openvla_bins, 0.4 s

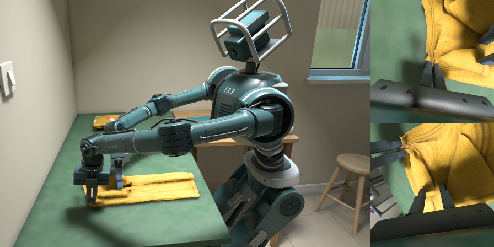R -239 226 1124, 13 97 -19, -25 22 94, 34. L -316 252 1046, -15 89 43, 97 6 23, 5. Base. Camera 616, 3 -94 -33

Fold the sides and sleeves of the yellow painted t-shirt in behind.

130 130 124 128 128 128 71 128 128 128 128 128 128 11 128 128 128
